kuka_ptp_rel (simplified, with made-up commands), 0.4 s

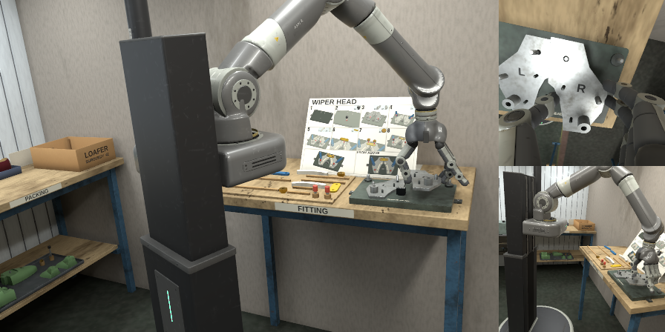R joints 1 50 -20 92 10 48 16, 640 -161 73, 1 -2 -100, 52 -86 2, 79, tips 0 -52 176, 30 44 178, 0 51 178, -30 102 174. Torso joints 852. Base. Camera -561 -864 523, 59 76 -27, 77 -63 -9

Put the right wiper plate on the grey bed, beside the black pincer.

PTP_REL {A1 0.37, A2 0.15, A3 0.61, A4 0.59, A5 0.94, A6 -1.37, A7 -0.13}
GRIP(64.3)
